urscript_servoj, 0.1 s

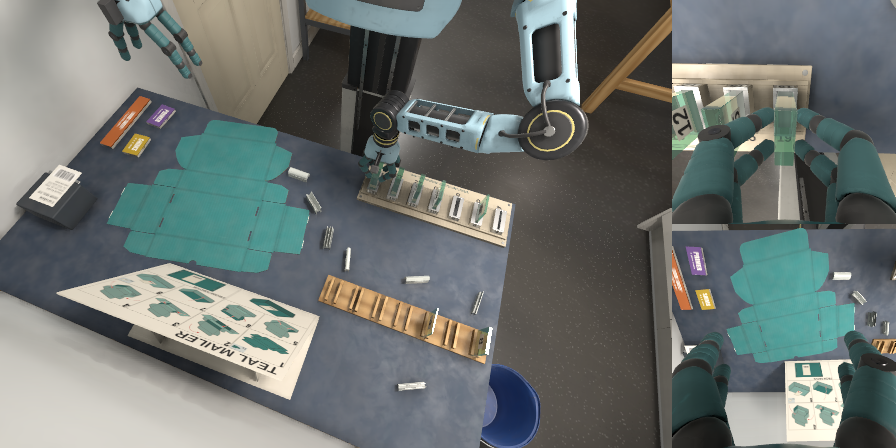R joints 92 93 -79 132 99 -100 -50, 333 -341 410, 0 0 -100, 0 100 0, 112, tips 19 -66 131, 19 66 131, -19 66 131, -19 -66 131. L joints 55 34 -118 123 -144 72 16, 201 94 84, 0 1 -100, 1 -100 -1, 18, tips 19 18 130, 19 -16 131, -19 -17 131, -19 18 131. Torso joints 882. Base. Camera 736 155 830, -41 -14 -90, -35 94 2
servoj([1.5989, 1.6204, -1.3747, 2.3077, 1.7224, -1.7374, -0.8708]) # right
rq_move(0) # right
set_thumb([0.019, -0.066, 0.131]) # right
set_index([0.019, 0.066, 0.131]) # right
set_middle([-0.019, 0.066, 0.131]) # right
set_ring([-0.019, -0.066, 0.131]) # right
servoj([0.9536, 0.5966, -2.0662, 2.1405, -2.5097, 1.2651, 0.2782]) # left
rq_move(214) # left
set_thumb([0.019, 0.018, 0.130]) # left
set_index([0.019, -0.016, 0.131]) # left
set_middle([-0.019, -0.017, 0.131]) # left
set_ring([-0.019, 0.018, 0.131]) # left
set_torso([0.882])
set_base([0.000, 0.000, 0.0000])

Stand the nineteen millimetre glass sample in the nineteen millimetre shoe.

servoj([0.9527, 0.5955, -2.0667, 2.1386, -2.5100, 1.2646, 0.2780]) # left
rq_move(182) # left
set_thumb([0.019, 0.024, 0.131]) # left
set_index([0.019, -0.025, 0.131]) # left
set_middle([-0.019, -0.023, 0.131]) # left
set_ring([-0.019, 0.024, 0.131]) # left
set_base([0.000, 0.000, 0.0001])
